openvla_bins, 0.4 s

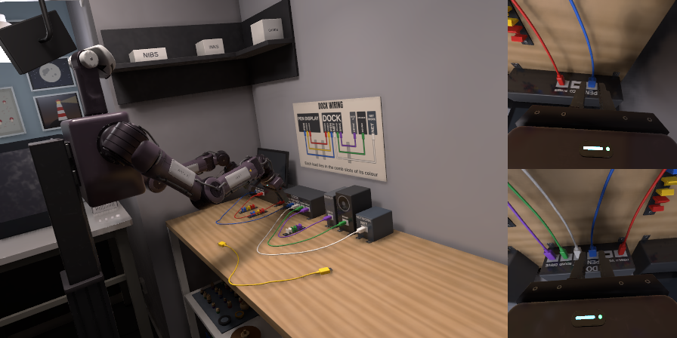R 131 131 1513, 54 73 41, -50 -12 86, 23. L -37 92 1805, 58 70 43, -50 -12 86, 23. Base. Camera 554, -15 -96 -22

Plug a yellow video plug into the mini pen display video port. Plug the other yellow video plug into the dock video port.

97 122 109 128 128 128 53 96 122 110 128 128 128 53 128 128 128
